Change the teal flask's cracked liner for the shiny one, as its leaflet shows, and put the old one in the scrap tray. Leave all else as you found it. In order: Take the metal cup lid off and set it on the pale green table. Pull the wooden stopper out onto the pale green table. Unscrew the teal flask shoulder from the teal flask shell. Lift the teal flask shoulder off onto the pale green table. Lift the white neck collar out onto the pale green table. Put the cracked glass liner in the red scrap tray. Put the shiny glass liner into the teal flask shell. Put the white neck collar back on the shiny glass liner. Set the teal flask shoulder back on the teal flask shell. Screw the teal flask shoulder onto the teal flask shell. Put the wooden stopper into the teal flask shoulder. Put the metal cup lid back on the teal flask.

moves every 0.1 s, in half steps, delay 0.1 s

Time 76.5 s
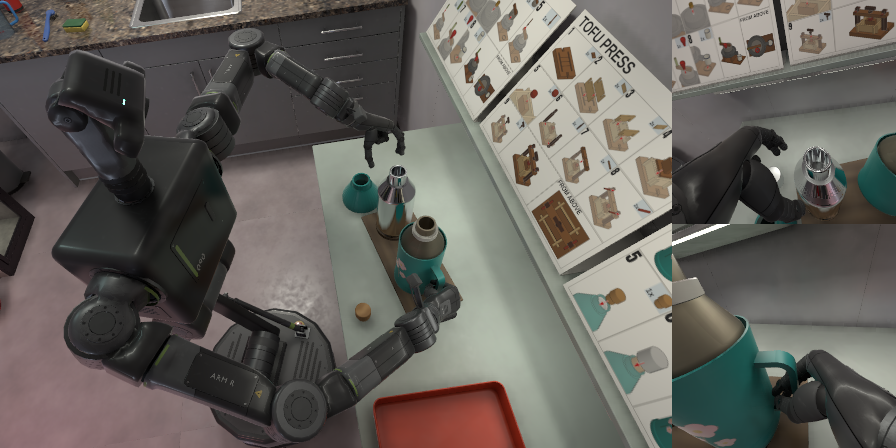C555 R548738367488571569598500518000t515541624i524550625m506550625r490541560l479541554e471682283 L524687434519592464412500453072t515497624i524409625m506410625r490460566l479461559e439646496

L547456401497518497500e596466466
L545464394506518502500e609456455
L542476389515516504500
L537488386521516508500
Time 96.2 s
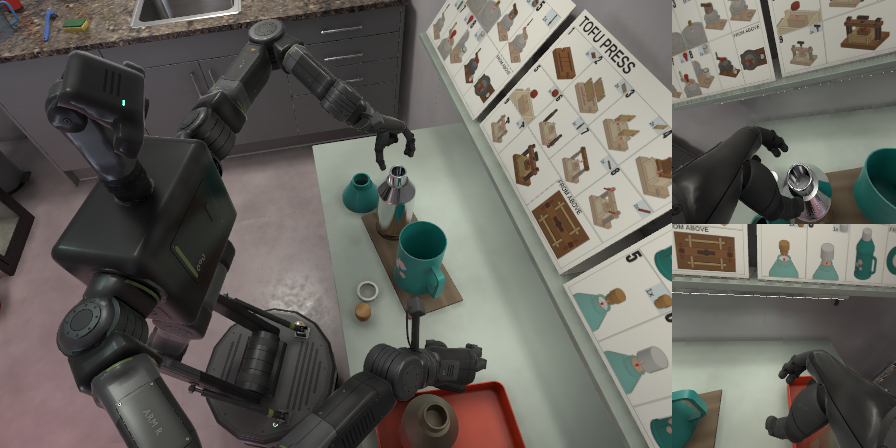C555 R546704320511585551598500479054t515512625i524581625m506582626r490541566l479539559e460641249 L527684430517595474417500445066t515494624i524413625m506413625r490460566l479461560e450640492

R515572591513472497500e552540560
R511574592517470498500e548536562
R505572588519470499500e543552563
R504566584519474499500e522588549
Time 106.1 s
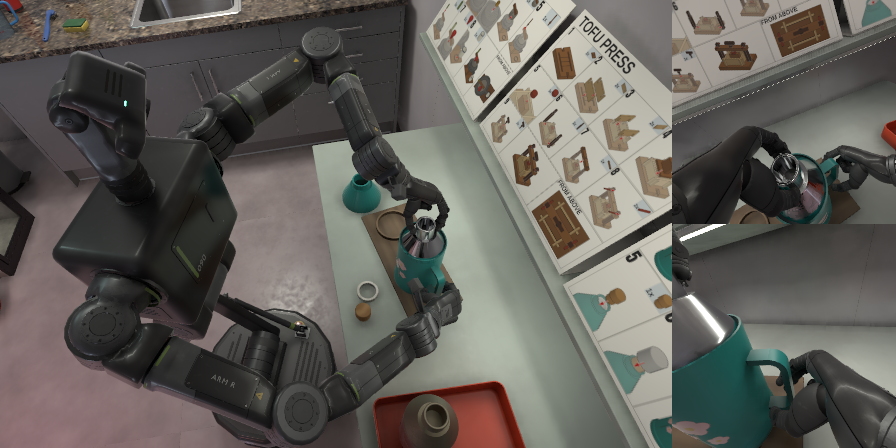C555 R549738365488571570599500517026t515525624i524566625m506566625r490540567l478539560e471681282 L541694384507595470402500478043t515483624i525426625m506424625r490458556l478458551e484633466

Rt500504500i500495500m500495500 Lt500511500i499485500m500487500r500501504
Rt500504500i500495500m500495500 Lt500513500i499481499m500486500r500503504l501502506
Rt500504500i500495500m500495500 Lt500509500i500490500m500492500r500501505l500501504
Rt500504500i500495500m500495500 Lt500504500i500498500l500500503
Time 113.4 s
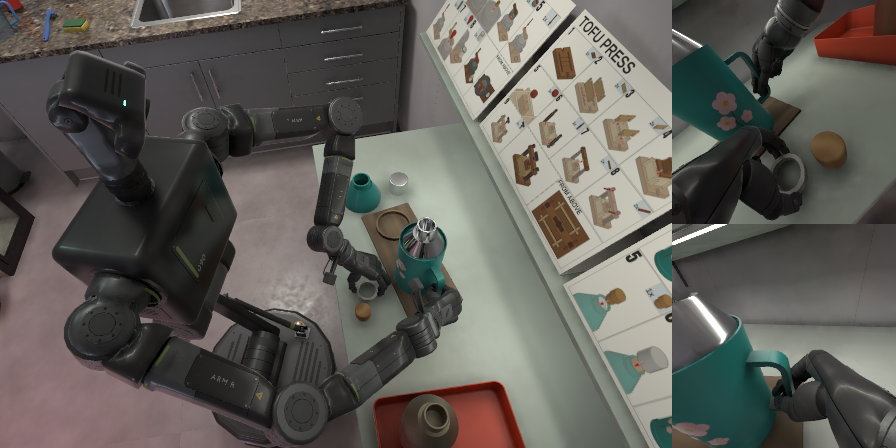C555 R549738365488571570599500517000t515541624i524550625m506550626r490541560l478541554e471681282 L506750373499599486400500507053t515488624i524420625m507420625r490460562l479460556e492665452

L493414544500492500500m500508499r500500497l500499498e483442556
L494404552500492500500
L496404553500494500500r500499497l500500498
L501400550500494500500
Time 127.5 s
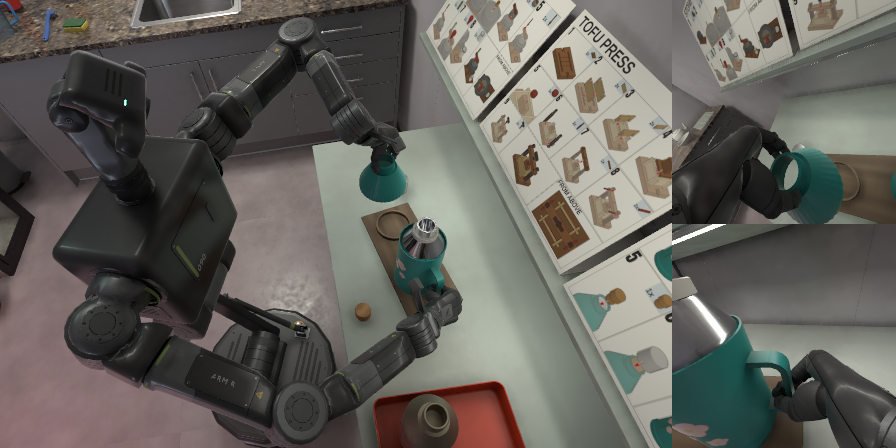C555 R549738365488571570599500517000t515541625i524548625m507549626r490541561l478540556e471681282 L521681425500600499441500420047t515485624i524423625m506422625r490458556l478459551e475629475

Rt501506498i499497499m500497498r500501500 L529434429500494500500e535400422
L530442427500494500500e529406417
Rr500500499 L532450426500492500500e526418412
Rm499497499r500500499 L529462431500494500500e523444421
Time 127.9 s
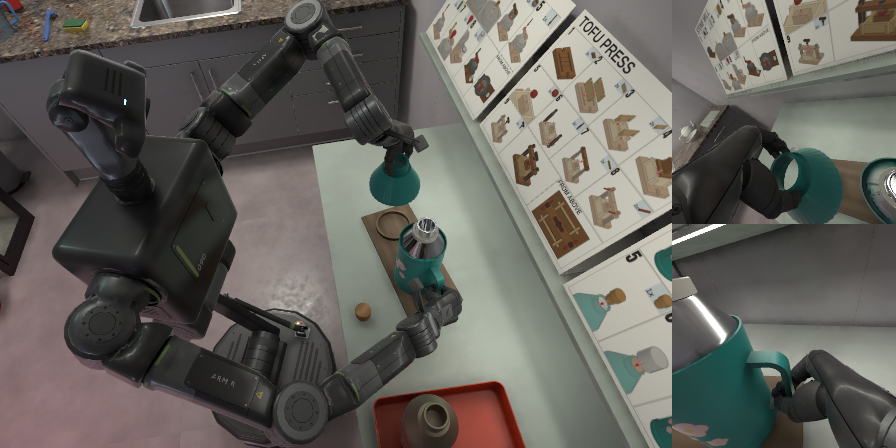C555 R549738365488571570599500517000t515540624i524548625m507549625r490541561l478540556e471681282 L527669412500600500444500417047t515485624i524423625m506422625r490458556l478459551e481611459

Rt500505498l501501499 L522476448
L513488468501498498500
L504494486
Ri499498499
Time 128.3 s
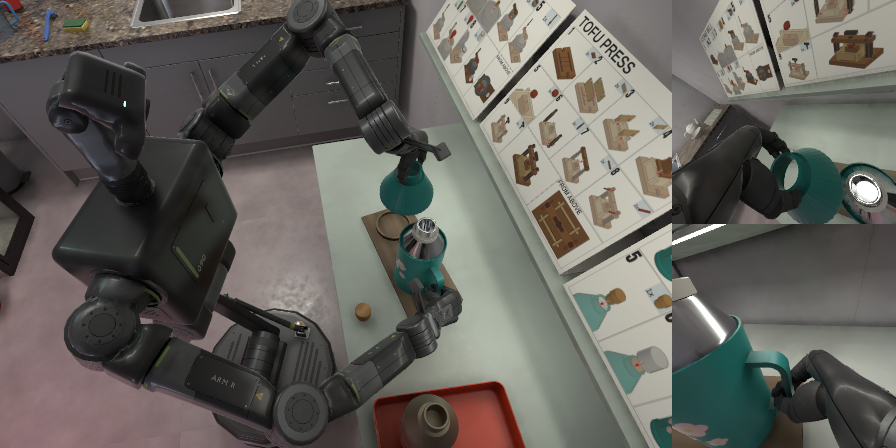C555 R549738365488571570599500517000t515540624i524548625m506549626r490541561l479540555e471681282 L532665402500600500447500415047t515485624i524423625m506422625r490458556l478459551e484607451

Rt501504499i500502500m500501499r500500501l500499501
Rt501505499i500498499m500498499
L497498497
hold
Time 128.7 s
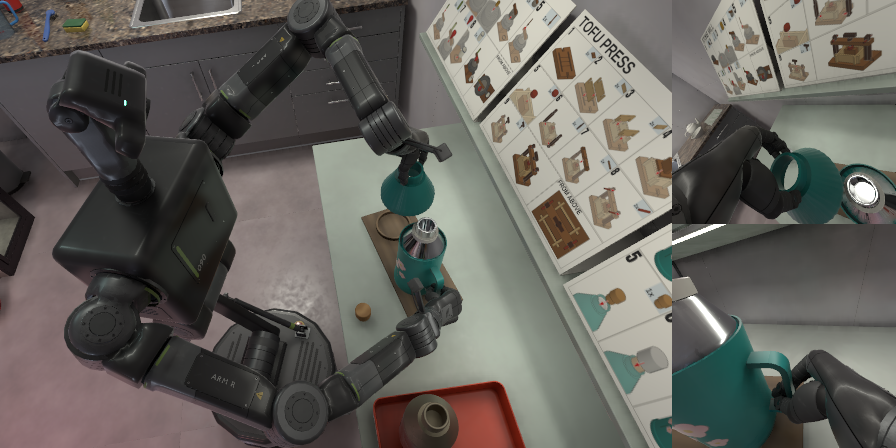C555 R549738365488571570599500517000t515540625i524546624m506549625r490541561l479539556e471681282 L532665402500600500447500415047t515485624i524423625m506422625r490458556l478459551e484607451

Rr500500499l500501499
hold
hold
Rt500505498
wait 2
Lt505461488i497521495r499499500
Ri500501500
hold
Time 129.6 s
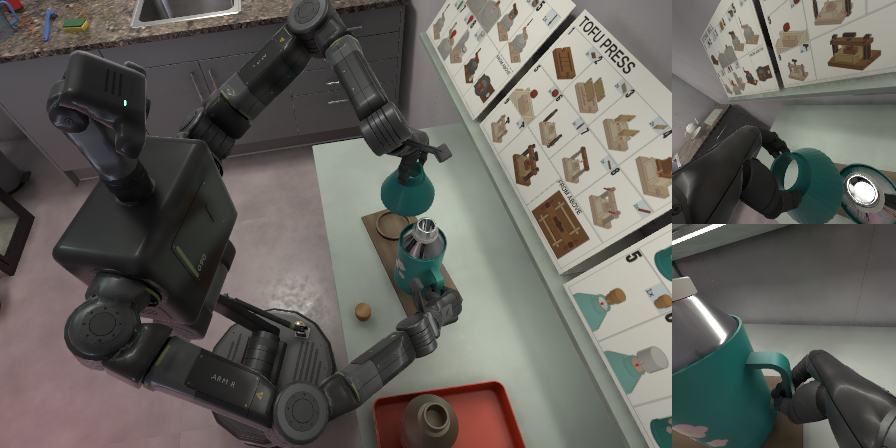C555 R549738365488571570599500517000t514540624i524546624m506548625r490541561l478540555e471681282 L532665402500600500447500415048t516485624i524423625m506422625r490457556l478459551e484607451

hold
hold
Rt500505498
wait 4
Rm499498499 L499496496
L508498479
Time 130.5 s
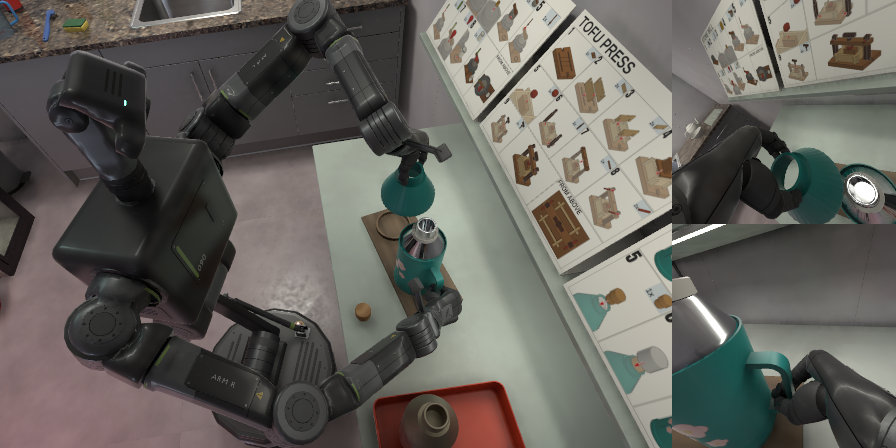C555 R549738365488571570599500517000t514539624i524546624m506548625r490541561l478540555e471681282 L532665402500600500447500415048t516485624i524423625m506422625r490457556l478459551e484607451

L517498459
L524498440
L528498433500500500500
Rt500504498 L528500433
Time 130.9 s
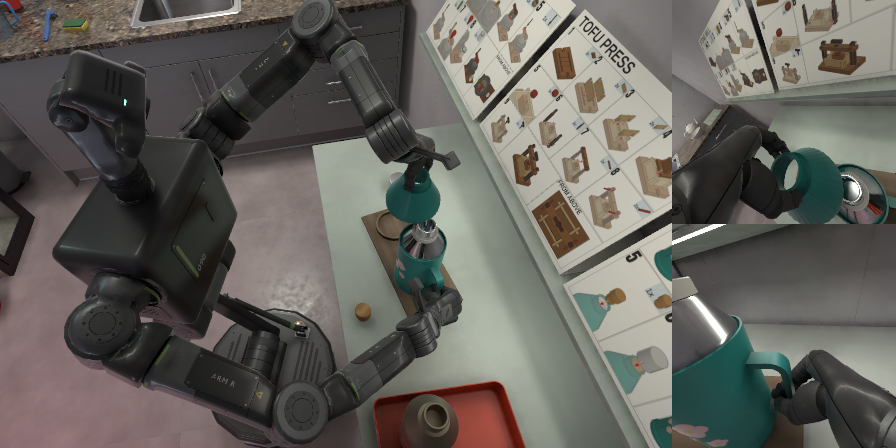C555 R549738365488571570599500517000t514539624i524546624m505548625r490541561l478540555e471681282 L536666394500600500447500415048t516485624i524423625m506422625r490457556l478459551e489607441

L525502436
Rt500504499 L518518455t502461488m499519495l500500499e517508451
L509536473e514514471
L503548490e514520487
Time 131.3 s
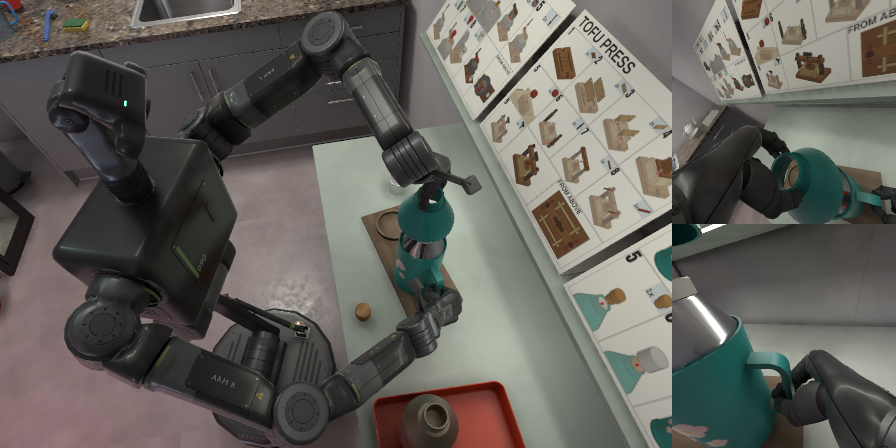C555 R549738365488571570599500517000t514539624i524546624m505548625r490541561l478540555e471681282 L541668384500600500447500415047t516485624i524423625m506422625r490457556l478459551e492609431

L499552498e514526495
L498554499e513528497
L496554499e511526497
L496546499
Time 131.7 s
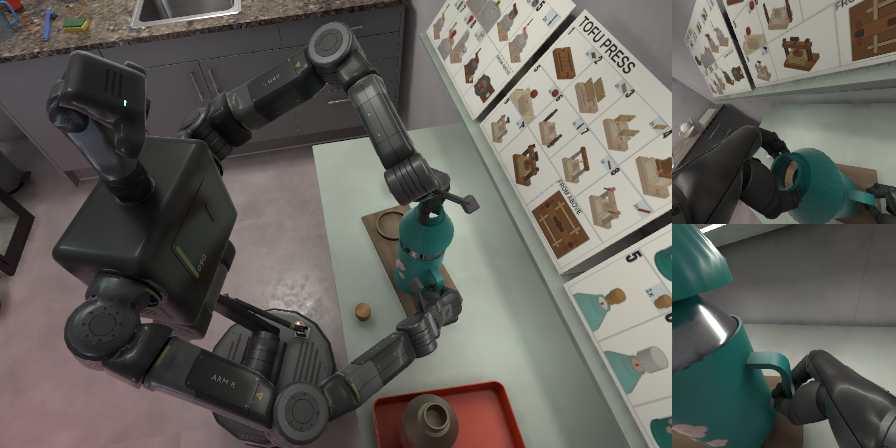C555 R549738365488571570599500517000t514539624i524546624m505548625r490541561l478540555e471681282 L541679383500600500447500415047t515485624i524423625m505422625r490457556l478459551e495614431

L496538499
L498528499
L498520499
L498510499
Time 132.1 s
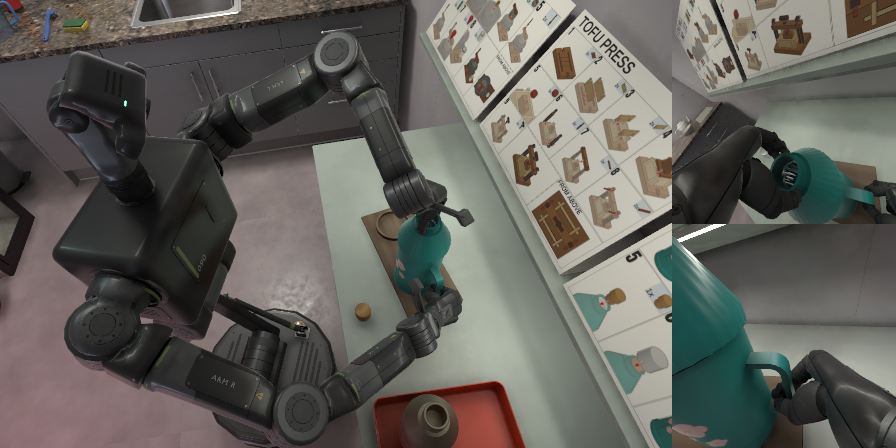C555 R549738365488571570599500517000t514539624i524546624m505548625r490541561l478540555e471681282 L541687383500600500447500415047t515485624i524423625m505422625r490457556l478459551e496617430

hold
hold
L496500499500504500500
L496502499500510500500
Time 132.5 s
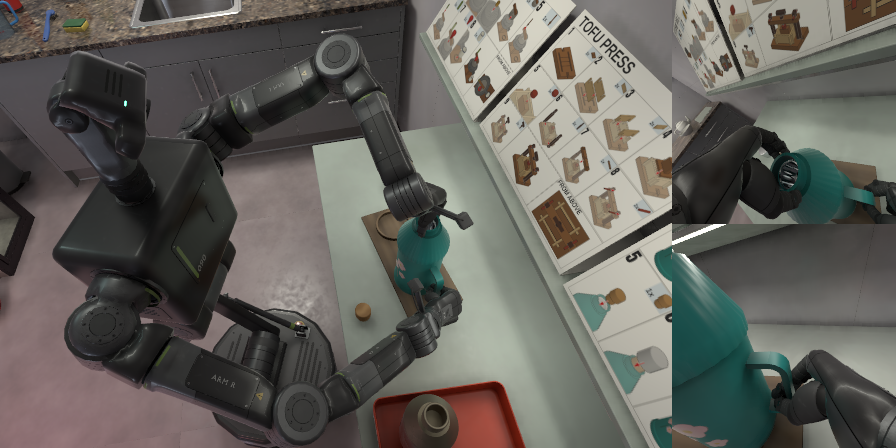C555 R549738365488571570599500517000t514539624i524546624m505548625r490541561l478540555e471681282 L541688383500600500447500415047t515485624i524423625m505422625r490457556l478459551e496618430

L498502499500522500500
Ri501504501m501501499 L498500499500536500500
L498500499500566500500e484492552
Ri501504501 L498500499500596500500
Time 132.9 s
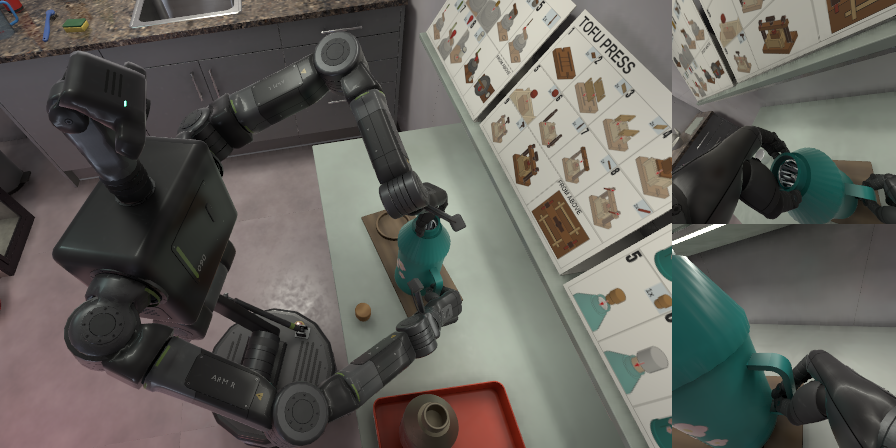C555 R549738365488571570599500517000t514539624i524547624m506549625r490541561l478540555e471681282 L541689383500600500432500427047t515485624i524423625m505422625r490457556l478459551e495617436

L496500499500612500500e468506595
L496500499498614499500
L498500499498616499500e460522595
Rt500504499 L498500499500612500500
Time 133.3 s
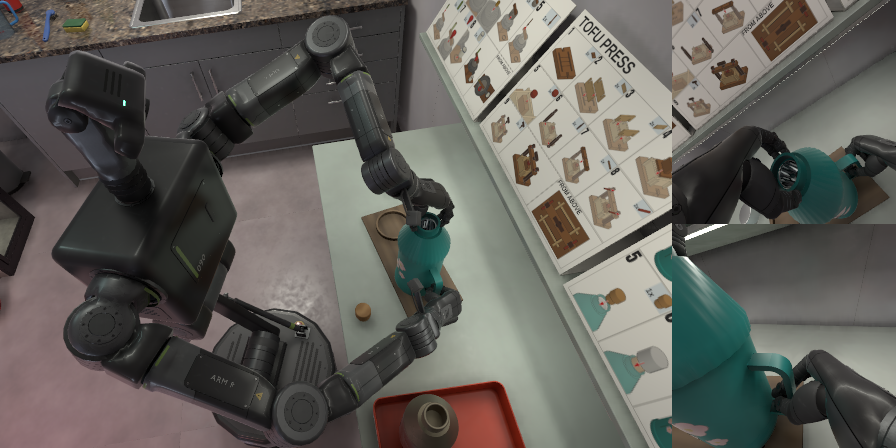C555 R549738365488571570599500517000t514540624i524547625m507550625r490541561l478540555e471681282 L541689383500600500400500493047t515485624i524423625m505422625r490457556l478459551e488619455

L498500499501600498500t502461488m501519494
L498500499498588499500
L498500499498582499500
L498500499498578499500
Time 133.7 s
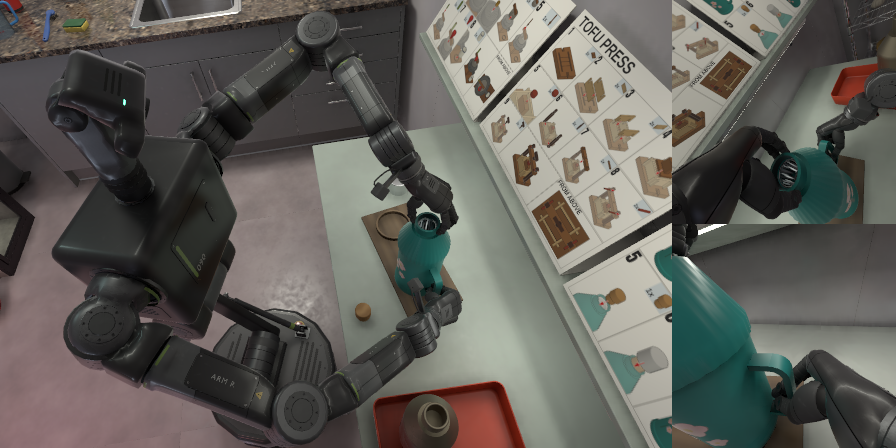C555 R549738365488571570599500517000t514540624i524548625m507550625r490541561l478540555e471681282 L541689383500600500418500557047t515485624i524423625m506422625r490457556l478459551e483625465

L498500499500576500500
L498500499500578500500
L498500499499584502500
L498500499499590502500
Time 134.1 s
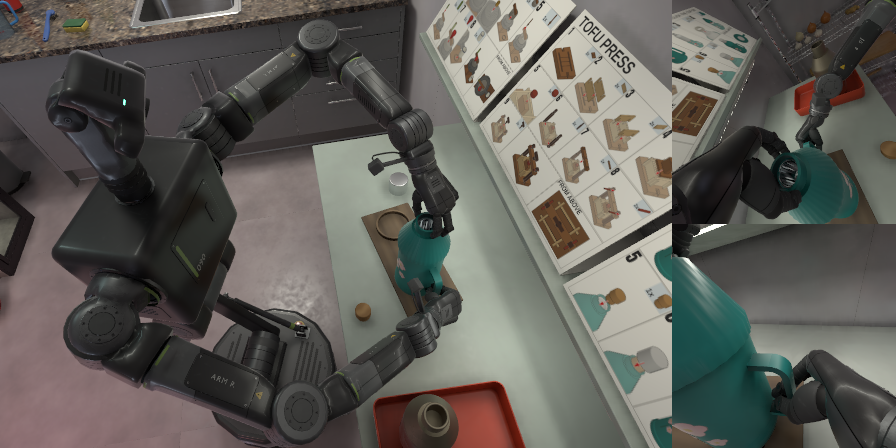C555 R549738365488571570599500517000t514540624i524548625m507550625r490541561l478540555e471681282 L541689383501600501458500591047t515485624i524423625m506422625r490457556l478459551e485632465

Ri500499500m499496500 L499500498499598502500
L499500498500606500500e550532429
L499500498499614502500
L497500497499618502500
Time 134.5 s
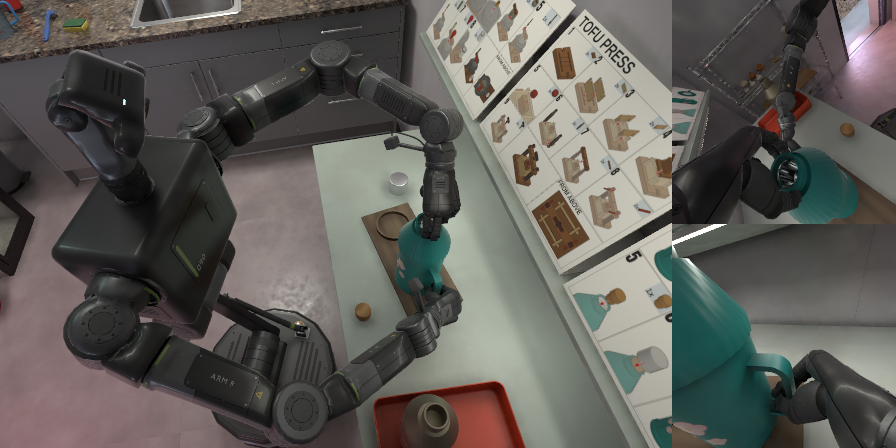C555 R549738365488571570599500517000t514540624i524548625m506548626r490541561l478540555e471681282 L541689383501600500523500597047t515485624i524423625m506422625r490457556l478459551e493639454

L497500495501618502500e550508375
L497500495502618501500
Ri499498499 L495498495502588501500
L495498497501548502500
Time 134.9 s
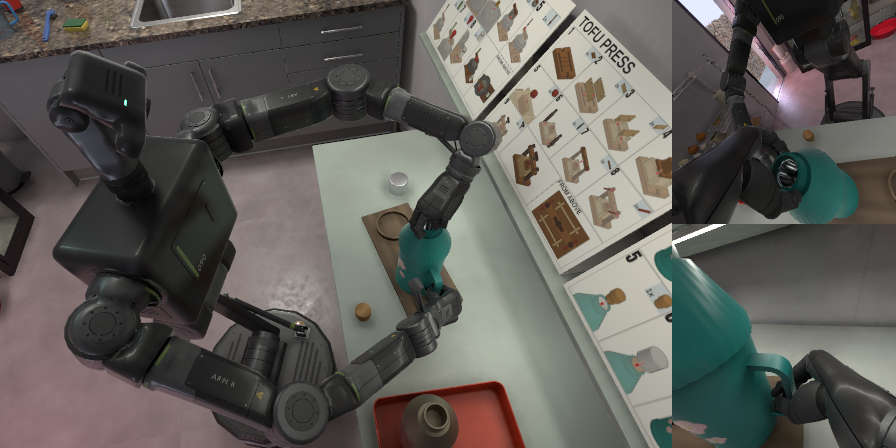C555 R549738365488571570599500517000t514540624i524548625m506548626r490541561l478540555e471681282 L542689383501600499585499553047t515485624i524423625m506422625r490457556l478459551e501640432

L494498498
hold
hold
hold
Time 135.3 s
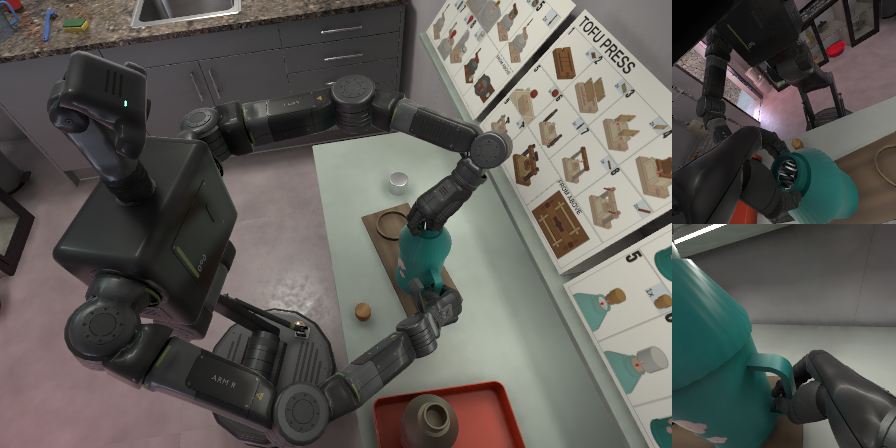C555 R549738365488571570599500517000t514540624i524548625m506548626r490541561l478540555e471680282 L542689383500600500591500542047t515485624i524423625m506422625r490457556l478459551e501641430

Lt501472493i498515497m500513496
Rt500504498i499498499 Lt500492499i499504499m500504499
Lt500501500i500499500m500499500
Lt500501500i500498500m500498500
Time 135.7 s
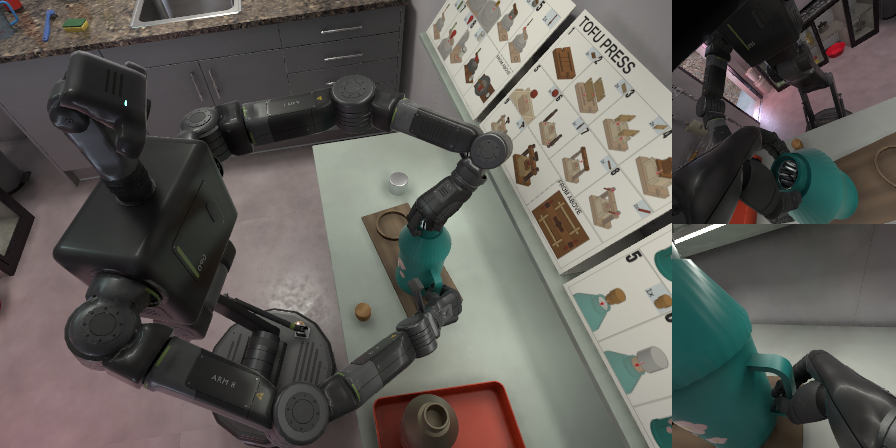C555 R549738365488571570599500517000t514540624i524548625m506548626r490541561l478540555e471680282 L541689383500600500591500542050t515487624i524423625m506422625r490457556l478459551e501641430

Ri500501500m500500499 Lt500501500i500498500m500498500
Lt500501500i500498500m500498500
Ri499500500 Lt500505500i500494500m500494500r500501502l500501501
Lt500507500i500493500m500494500r500503503l500501503
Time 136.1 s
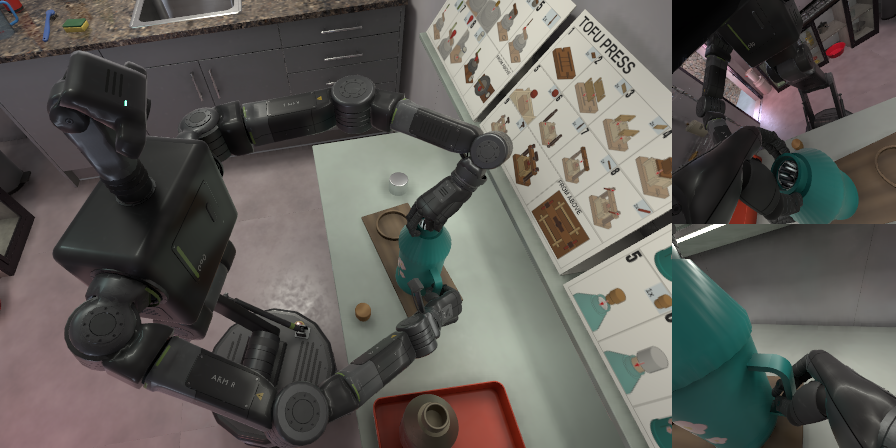C555 R549738365488571570599500517000t514540623i524549625m506549625r490541561l478540555e471681282 L541689383500600500591500542055t515489624i524420625m506419626r490457556l478459551e501641430

Lt500504500i500496500m500496500r500502506l501502506
Lt499500500m500499500r500501505
L496498499500490500500t500498500r500501504l501500502
L498500499500452500500t500498500r501501503l501500502e487498548
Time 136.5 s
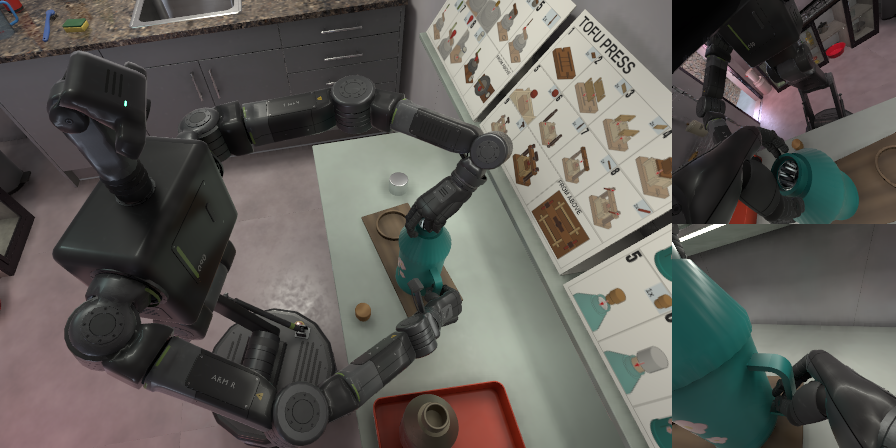C555 R549738365488571570599500517000t514540623i523549625m506549625r490541561l478540555e471681282 L541689383500600500591500542064t515494624i524415625m506414625r490460562l478461556e501641430

L498498501501412498500r500500502
Ri500496499m500496499 L497496503500390500500r500500502l501501502
L496496501498384499500l500500502e458492611
Rt500504499i500499499m500499499 L496496499498382499500r500500501
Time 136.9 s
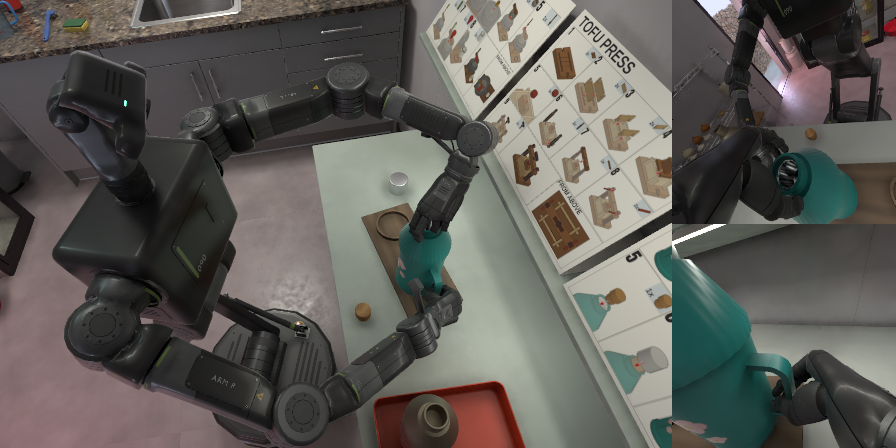C555 R549738365488571570599500517000t514540623i524548625m506548625r490541561l478540555e471680282 L541689383500600501553499585063t515492624i524415625m506414625r490460565l479461558e495640450

Rm500500499 L496496499498386499500
L497496497498394499500e453468568
L499496498498402499500e461446544
Ri499499500 L499496498499410498500
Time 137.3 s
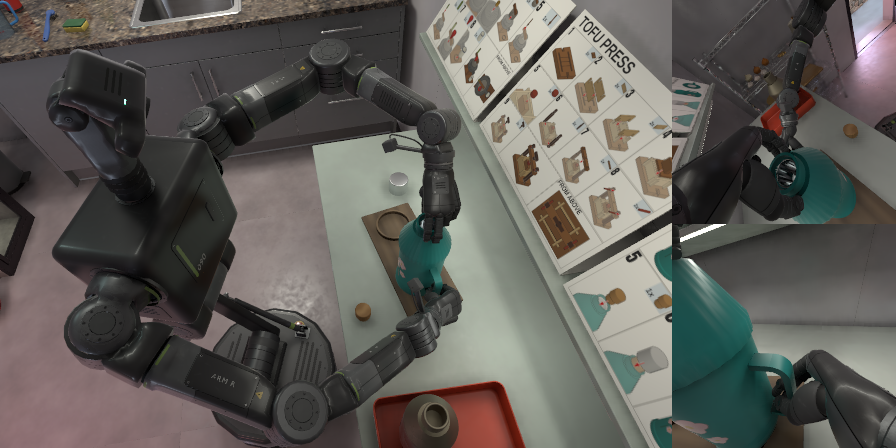C555 R549738365488571570599500517000t515541623i524549625m506550625r490541561l478540555e471681282 L541689383500600501481499598063t515492624i524415625m506414625r490460566l479461559e486633464

L497496497499418498500
Ri499497499m500497499 L497496497498424499500
Ri499498499m500499499 L497496497500426500500e496466491
L497496497500424500500e505492491
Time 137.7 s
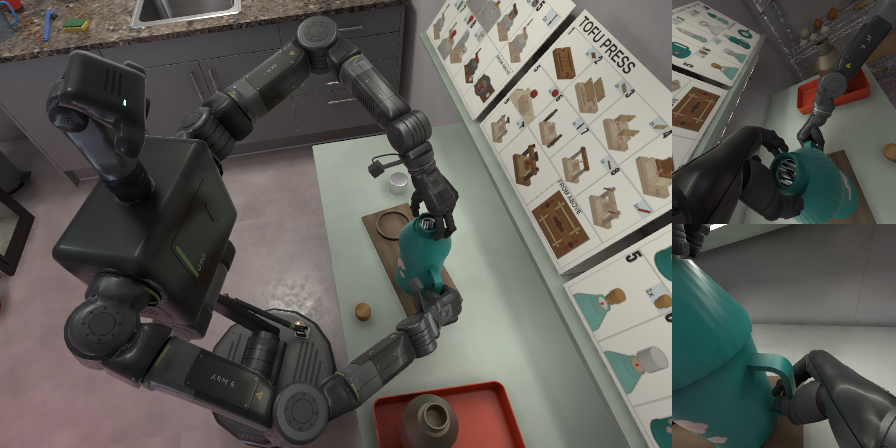C555 R549738365488571570599500517000t514541623i524549625m506549625r490541561l478540555e471681282 L541689383500600500432500573063t515492624i524415625m506414625r490460566l479461559e483624465

Ri500499500 L497498497500420500500e515508483
L499498498500410500500
L501498498500398500500
L499496498500388500500e540474420
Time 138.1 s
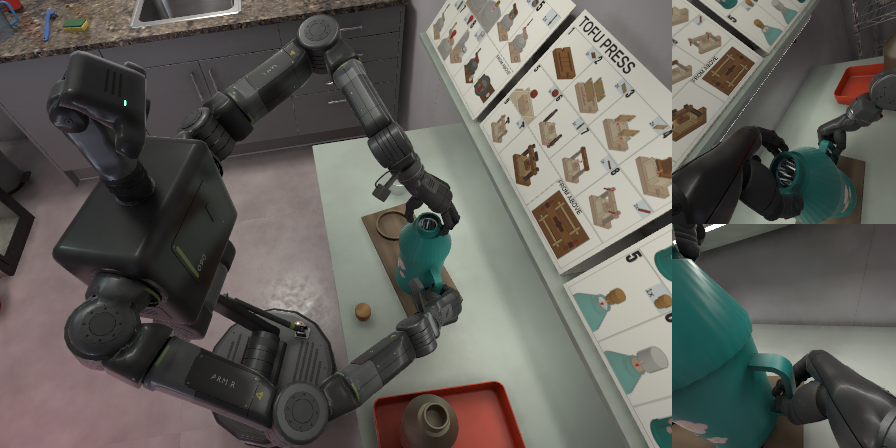C555 R549738365488571570599500517000t514541623i524549625m506550625r490541561l478540555e471681282 L541689383499600500403500525063t515492624i524415625m506414625r490460566l479461559e487624459

L499496498500386500500
L499496498502384501500
Ri499495498m500496499 L497498497502384501500e539494394
L496498499502384501500
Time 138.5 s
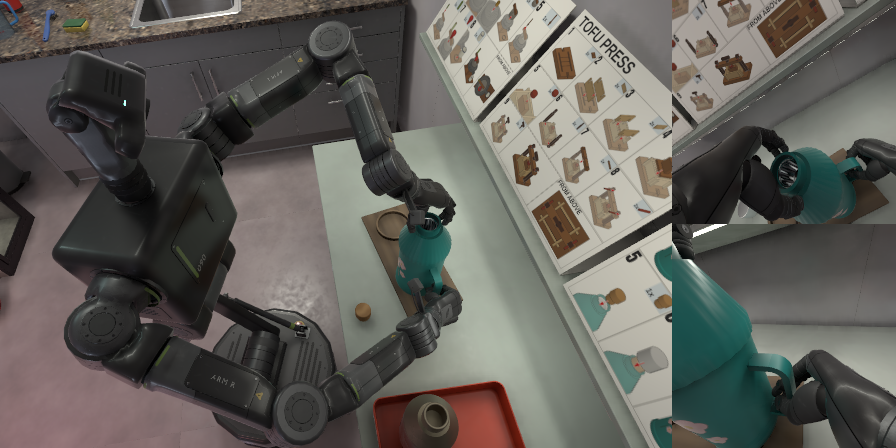C555 R549738365488570570599500517000t514541623i524549625m506550625r490541561l478540555e471681282 L542689383500600499413500450063t515492624i524415625m506414625r490460566l479461559e494621441

Rm500496499 L496498499502382501500
Rt500504499i499500500m500499499 L496498499501382502500e519506404
L494500498501384504500e511496406
L496496499501386502500e505494412
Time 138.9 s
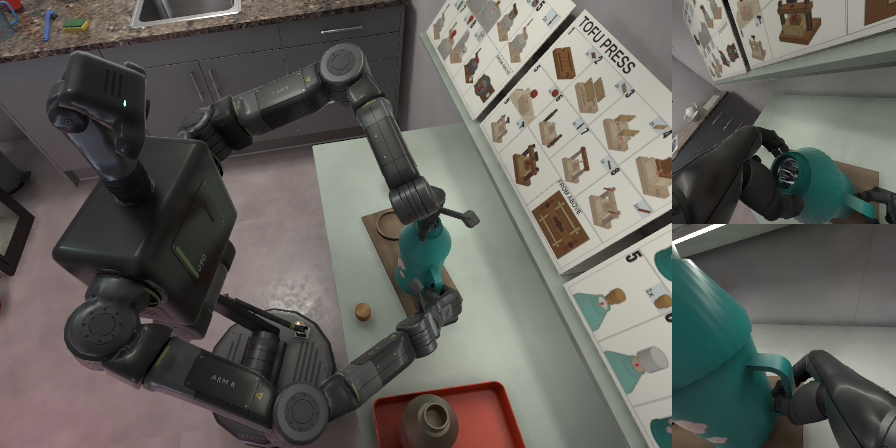C555 R549738365488571570599500517000t514540624i524548625m507549625r490541561l478540555e471681282 L542689383500600499475500403063t515492624i524415625m506414625r490460566l479461559e498621423

Ri499496499m499496499 L496496499500386500500
L498496499500412500500e506522454
L498498499500456500500
hold
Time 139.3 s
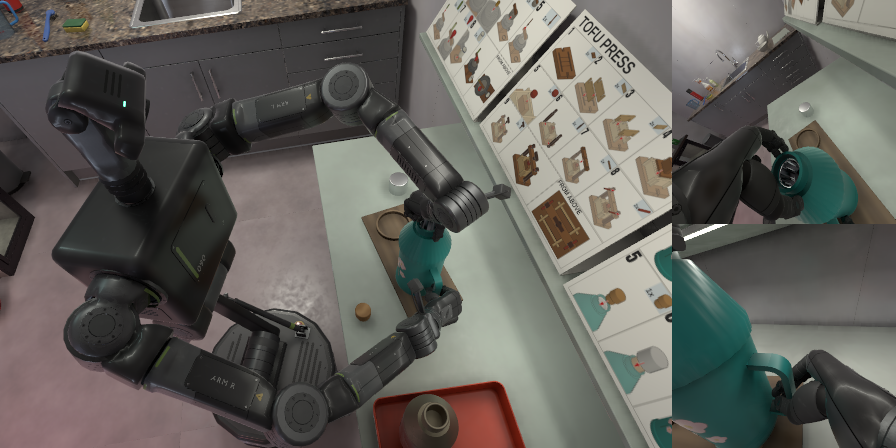C555 R549738365488570570599500517000t514540624i524548625m506548625r490541561l478540555e471681282 L541689383500600500541500409063t515492624i524415625m506414625r490460566l479461559e499623413

L496496499500500500500
Rm500498499 L496498501
Ri499500500m500501499 Lt500497500i500504500m500503500
Rt500504499 Lt500495500i500505500m500505500
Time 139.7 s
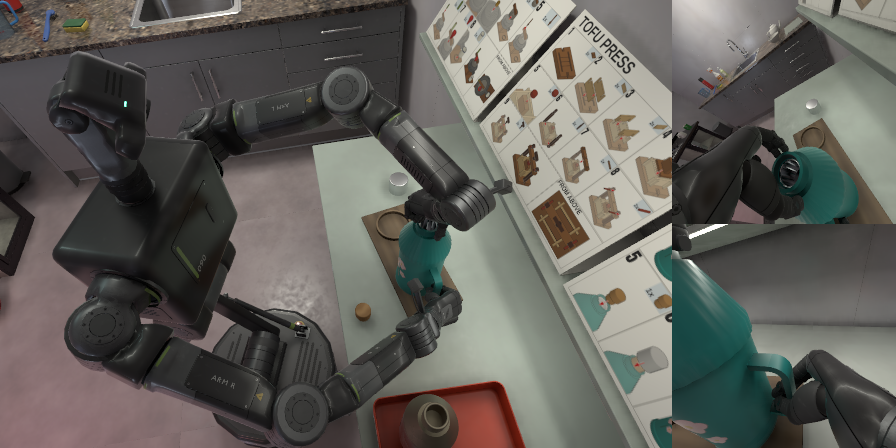C555 R549738365488571570599500517000t514540624i524548625m506548625r490541561l478540555e471681282 L541689383500600500542500409063t515492624i524415625m506414625r490460566l479461559e499623413

Rm500500499 L498498499t500495500i500505500m500505500
Ri500496499m500496500 Lt500496500i500505500m500505500
Lt500496500i500505500m500505500
Rm500496499 Lt500501500i499500500m500505500
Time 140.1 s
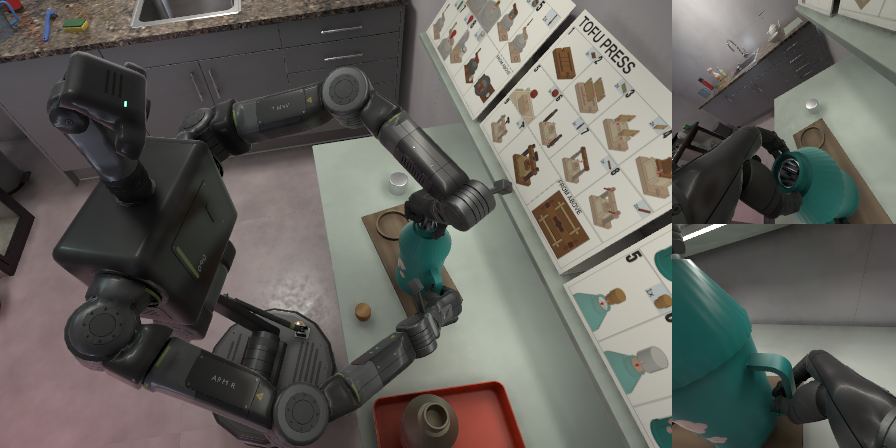C555 R549738365488571570599500517000t514540624i524548625m506549626r490541561l478540555e471681282 L541689383500600500542500409052t515488624i524420625m506421626r490460566l479461559e499623413

Ri499501500m500500499 Lt500499500i499501500m500501500
Rt500503499m500501499r500500501l501499501 Lt501483498i499508499m500507498r500499499l500500499
Rt500504499m500500499 Lt502468494i499516498m500513496r500500497l501500497
Ri500498499m500497498 Lt503461489i498520496m500518494
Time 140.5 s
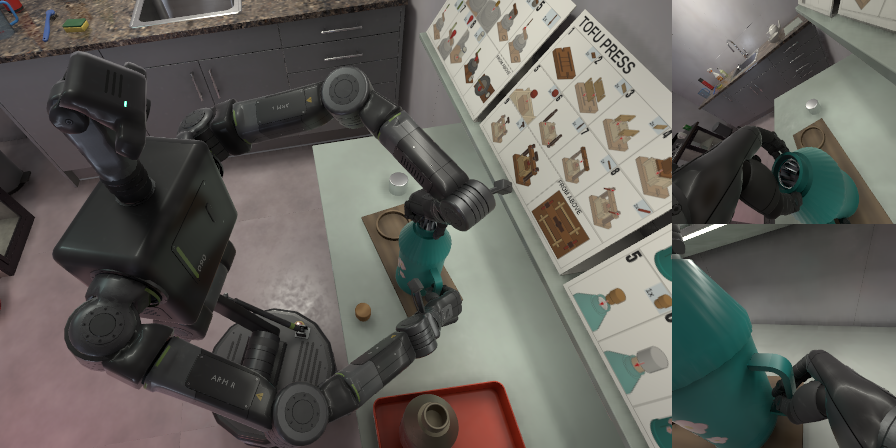C555 R549738365488571570599500517000t514541624i523549625m506550626r490541561l479540555e471681282 L541689383500600500542500409049t515486624i524421625m506422625r490460565l478461559e499623413

Rt500503499i500495499m500496499r500500499 L498498499500504500500i498520496m500518494r500500497l501499497
Rl500501499 L498498499500518500500t503461488i498522495m500520493r500500497l501500498
Ri499496499 L498498501500538500500m500520494r500500497l500500498
Ri499500500m499500499 L498498501500568500500r500500497l500500498
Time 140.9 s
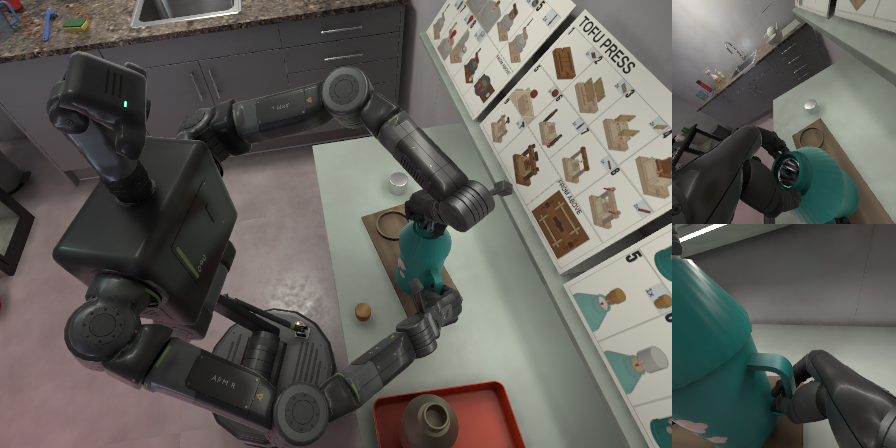C555 R549738365488571570599500517000t515540624i524548625m507549626r490541561l479540555e471681282 L541689383500600500535500406047t516484625i524421625m506423625r490460561l479460555e499622414

Rt500503499i499501500 L498500501500594500500
Rr500500501l500500501 L498500499501608498500r500499497l500499498e484460552
Rt501504498i500499499m500499499 L496500499500610500500
Ri500501500 L496500499500610500500
